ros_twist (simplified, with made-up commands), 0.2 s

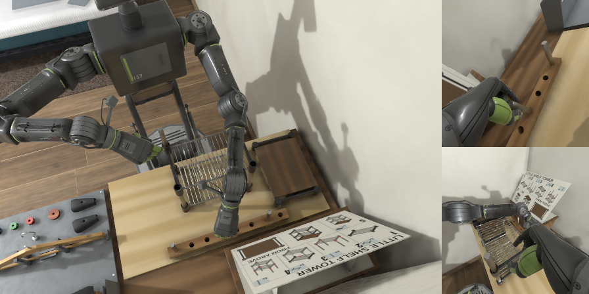R 407 -79 365, -29 45 -85, 84 55 1, 22, tips 16 21 124, 15 72 125, 7 44 70, -10 41 62, -21 38 57. L 683 31 118, 0 0 -100, -79 61 0, 3, tips 15 -33 124, 16 -59 126, 6 -43 72, -10 -40 64, -21 -39 57. Base. Camera 916 -64 1208, -44 18 -88, 40 92 -1

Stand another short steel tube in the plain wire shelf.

right_twist: {linear: {x: 0.185, y: -0.097, z: -0.128}, angular: {x: 0.10, y: 0.03, z: -0.62}}
right_gripper: {position: 0.022}
right_thumb: {thumb_x: 0.000, thumb_y: 0.000, thumb_z: 0.000}
right_index: {index_x: 0.000, index_y: 0.000, index_z: 0.000}
right_middle: {middle_x: 0.000, middle_y: 0.000, middle_z: 0.009}
right_ring: {ring_x: 0.000, ring_y: -0.001, ring_z: 0.007}
right_little: {little_x: 0.003, little_y: 0.000, little_z: 0.008}
left_twist: {linear: {x: -0.002, y: -0.003, z: 0.061}, angular: {x: 0.00, y: 0.00, z: 0.00}}
left_gripper: {position: 0.000}
left_thumb: {thumb_x: 0.000, thumb_y: 0.011, thumb_z: 0.006}
left_index: {index_x: -0.004, index_y: -0.010, index_z: 0.006}
left_middle: {middle_x: 0.000, middle_y: -0.001, middle_z: -0.012}
left_ring: {ring_x: 0.000, ring_y: 0.000, ring_z: -0.012}
left_little: {little_x: 0.002, little_y: 0.000, little_z: -0.012}
cmd_vel: {linear: {x: 0.000, y: 0.000}, angular: {z: 0.00}}
